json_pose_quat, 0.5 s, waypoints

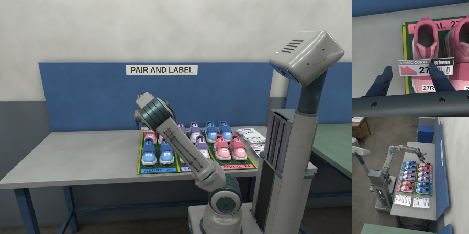R 368 -546 94, 7 -50 -86, -100 -2 -6, 65. Base. Camera 304 646 585, -9 -94 -34, -100 9 1
{"arm": {"position": [0.368, -0.546, 0.094], "rotation": [0.160, 0.683, -0.682, 0.208], "gripper": 0.065}, "base": [0.000, 0.000, 0.000]}

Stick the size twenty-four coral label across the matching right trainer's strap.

{"arm": {"position": [0.360, -0.546, 0.094], "rotation": [0.161, 0.682, -0.682, 0.208], "gripper": 0.066}}
